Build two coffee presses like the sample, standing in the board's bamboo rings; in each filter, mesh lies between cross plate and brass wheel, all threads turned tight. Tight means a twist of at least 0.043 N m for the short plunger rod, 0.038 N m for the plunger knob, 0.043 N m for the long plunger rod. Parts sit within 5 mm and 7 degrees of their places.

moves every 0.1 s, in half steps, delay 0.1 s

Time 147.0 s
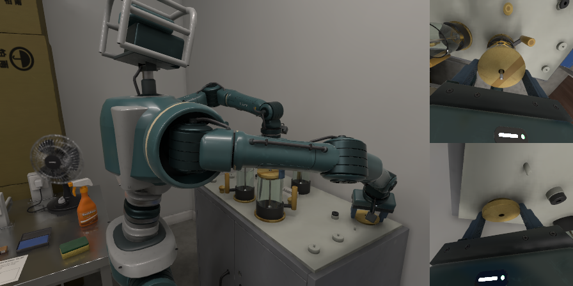C513 R623619446520584550406501535073e561543372 L543580457502600500553499415093e494515513

L498490501
L498478501
L502480499
hold
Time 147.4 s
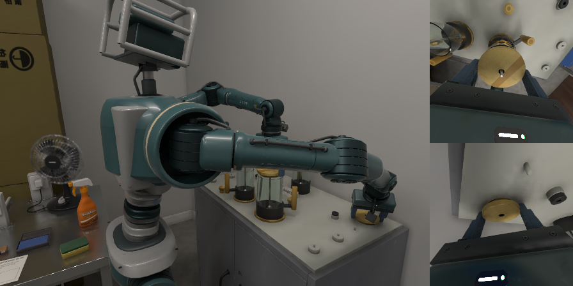C513 R623619446520584550406501535073e561543372 L543577457501600500553500415093e493514513

hold
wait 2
L500508500
L501514502
L501512502
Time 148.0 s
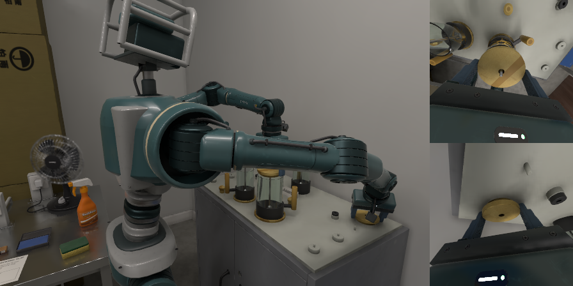C513 R623619446520584550406501535073e561543372 L543579457501600500553500415093e494514513

hold
hold
hold
L497504499
L497510499
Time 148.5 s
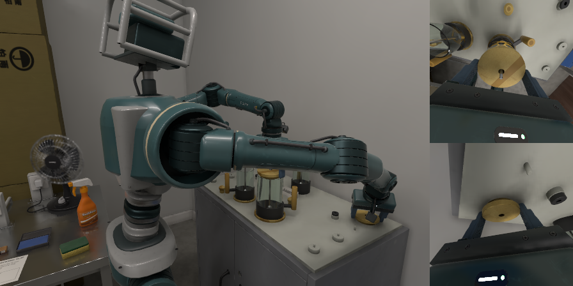C513 R623619446520584550406501535073e561543372 L543580457501600500553500415093e494515513

hold
L500504500
hold
hold
